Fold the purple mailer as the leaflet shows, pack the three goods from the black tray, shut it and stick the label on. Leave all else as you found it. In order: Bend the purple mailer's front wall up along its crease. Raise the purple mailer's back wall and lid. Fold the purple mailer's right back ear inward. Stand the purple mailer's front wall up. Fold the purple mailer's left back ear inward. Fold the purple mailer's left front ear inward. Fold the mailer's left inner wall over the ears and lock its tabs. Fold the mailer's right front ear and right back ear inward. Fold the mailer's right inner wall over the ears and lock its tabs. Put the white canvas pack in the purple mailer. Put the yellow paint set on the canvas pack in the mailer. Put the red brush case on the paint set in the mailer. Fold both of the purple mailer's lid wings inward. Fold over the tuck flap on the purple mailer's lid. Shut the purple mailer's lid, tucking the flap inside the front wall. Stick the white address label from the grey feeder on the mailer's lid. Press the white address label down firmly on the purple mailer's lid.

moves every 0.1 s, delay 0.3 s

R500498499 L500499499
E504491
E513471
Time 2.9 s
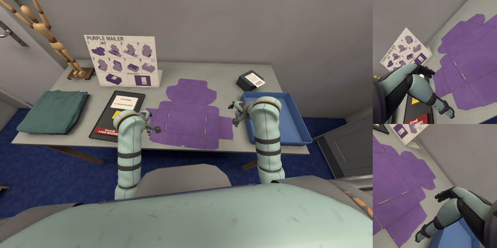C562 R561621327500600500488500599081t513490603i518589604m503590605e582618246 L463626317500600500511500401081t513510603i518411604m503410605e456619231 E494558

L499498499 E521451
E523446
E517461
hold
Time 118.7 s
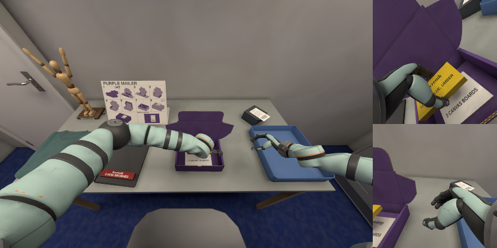C548 R584624329435574517525500597036t512515605i518563606m503564605e639552247 L522640332500600501499501400055t513493605i517423607m503427605e450572302 E500545

hold
hold
hold
L500514499e506506497
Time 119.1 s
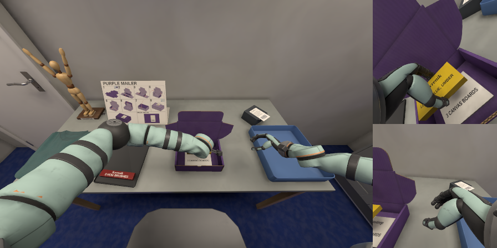C548 R584624329435574517525500597036t512515605i518563606m503564605e639552247 L522640332500600501499501400055t512493605i517422607m504427605e450572302 E500545

L499530499e509515493
L499533499e509519491
L499532498e510518491
L499523498
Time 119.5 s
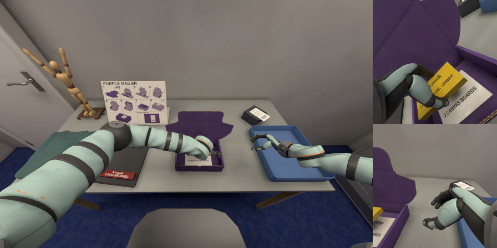C548 R584624329435574517525500597036t512515605i518563606m503564605e639552247 L522647333500600500500500400055t512493605i517422607m504427605e452576301 E500545

L498513499
L499509499t502483498
L499508499500499500500t501487499m500506499
L499504500t500496500i500501500m500502500
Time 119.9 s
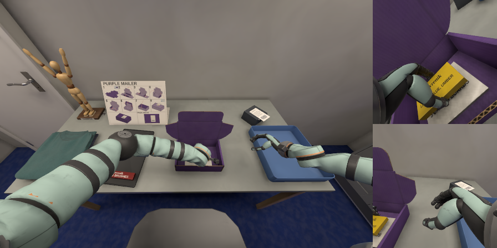C548 R584624329435574517525500597036t512515605i518563606m503564605e639552247 L522658332500600500499500400055t512493605i517422607m504427605e454582298 E500545

Lt499501500i500499500m500499500
Lt499501500i500498500
Lt500501500i500497499m500498500
Lt500502500i500497499m500497500
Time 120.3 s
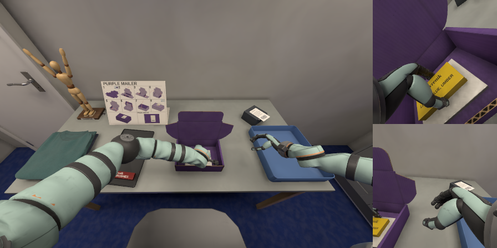C548 R584624329435574517525500597036t512515605i518563606m503564605e639552247 L522661333500600500500500400058t512495605i517422607m504426605e456583297 E500545

Li500496499
hold
Li500495499
Lt500503500m500498500
Lt500505500i500495499m500497500
Lt501504500
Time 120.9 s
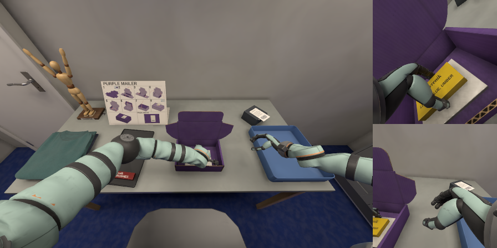C548 R584624329435574517525500597036t512515605i518563606m503564605e639552247 L522661332500600500500500400062t512496605i517420607m504423605e456583297 E500545

hold
L499496499i500499500
L499482499t500501500i501500500
L499467499i501502500
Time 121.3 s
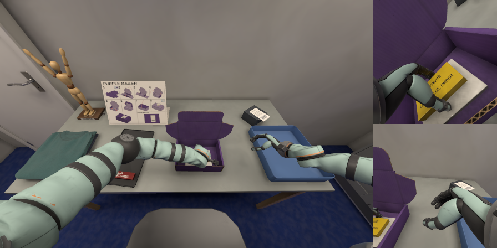C548 R584624329435574517525500597036t512515605i518563606m503564605e639552247 L522661332500600500500500400070t513501605i517416606m504420605e456583297 E500545

L498459499i500503500e491478512
L494458499t500498500i500500499m500503500e489475512
L478468498t500496500i500503499m500505500e475480510
L461480498m500504500e461486506
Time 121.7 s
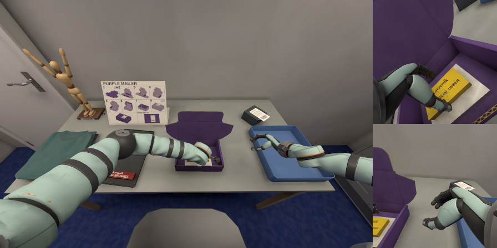C548 R584624329435574517525500597036t512515605i518563606m503564605e639552247 L521647332500600501500501400070t512502605i518418606m504420605e452577300 E500545

L452490499t500497500i500505500e455489501
L448495498t500499500i500502500e454490497
L447498497t500493500i500505501m500503500e454491493
L448499497t500499500i500502500m500501500e455491490
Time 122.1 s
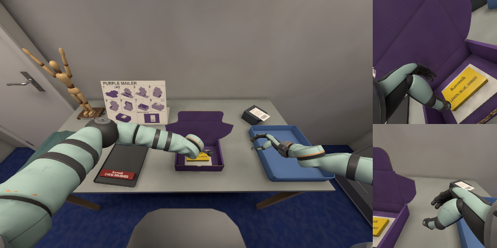C548 R584624329435574517525500597036t512515605i518563606m503564605e639552247 L507639332500600501500501400062t513498605i518421605m504424605e436570302 E500545

L449499494500501501500t500493500i500505500m500503500e456490487
L450501490t500502500i500500499m500499500e457491483
L451502486500501500500i500499500e457491479
L451503483500502500500e459491476
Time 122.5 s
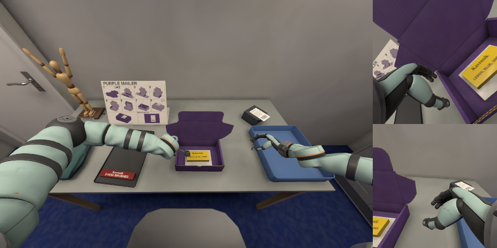C548 R584624329435574517525500597036t512515605i518563606m503564605e639552247 L485639330500600501500501400055t513494605i518426605m504426605e416565298 E500545

L451504481e461489474
L452503482500502500500e464487472
L452504482e467487470
L452503482499502501500
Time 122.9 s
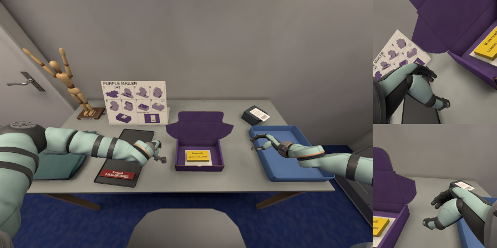C548 R584624329435574517525500597036t512515605i518563606m503564605e639552247 L463641323500600501497501400058t513496605i518425605m504425605e398561287 E500545

L453503482
L453504481500502500500
L453503481
L452503482500502500500e483482467
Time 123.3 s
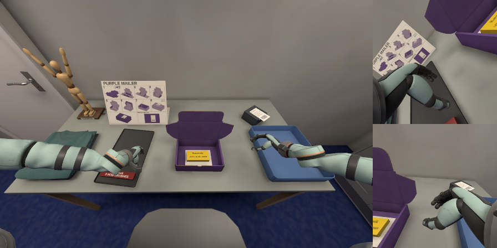C548 R584624330435574517525500597036t512515605i518563606m503564605e640552247 L442643315500600500494500400058t513496605i518425605m504425605e383555272 E500545

L452503482500502500500e486481468
L456503483500502500500e489484471
L473501489
hold
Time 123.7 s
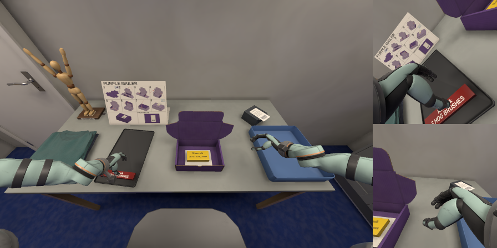C548 R584624330435574517525500597036t512515605i518563606m503564605e640552248 L421645307500600501491501400058t513496605i518425605m504425605e375547256 E500545

L500499500
hold
hold
hold
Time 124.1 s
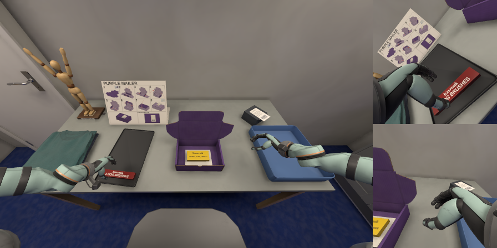C548 R584624330435574517525500597036t512515605i518563606m503564605e640552248 L414645304500600501490501401058t513496605i518425605m504425605e374545251 E500545

hold
L501498499
hold
hold
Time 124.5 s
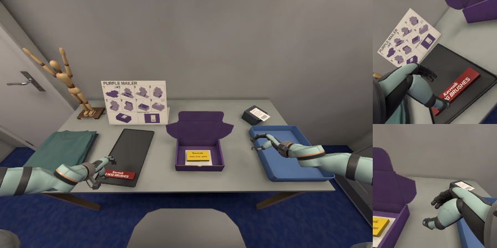C548 R584624330435574517525500597036t512515605i518563606m503564605e640552248 L414645304500600501490501401058t513496605i518425605m504425605e374545251 E500545

hold
L501513502t500497500i500504500m500504500
L502527505
L503528505t500497500i500504500
L502523504i500501500m500501500
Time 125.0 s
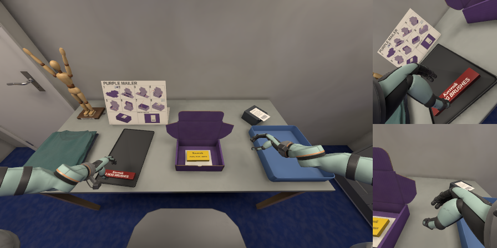C548 R584624330435574517525500597036t512515605i518563606m503564605e640552247 L415646304500600501490501401058t513496605i518425605m504425605e374547253 E500545

L501518501t500493500i500505500m500503500
L501514499t500501500i500501500m500501500
L500512499t500494500i500505500m500502500
L500511499t500502500i500498500m500499500
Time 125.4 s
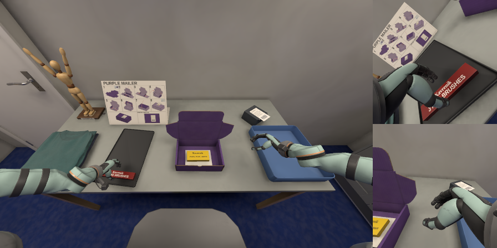C548 R584624330435574517525500597036t512515605i518563606m503564605e640552247 L416659306500600501490501401050t513492605i518430605m504429605e376557257 E500545

L500506499i500498500
hold
hold
Lt500498500i500503500m500503500
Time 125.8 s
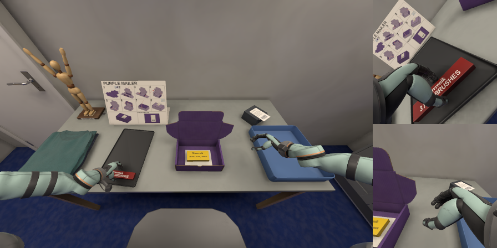C548 R584624330435574517525500597036t512515605i518563606m503564605e640552248 L416664306500600501490501401047t513490605i518431606m504430605e377561257 E500545

Lt500497500i500505500m500505500
L500499499t500496500m500505500
Lt500496500i500505500m500505500
Lt500496500i500505500m500505500
Lt500496500i500505500m500505500
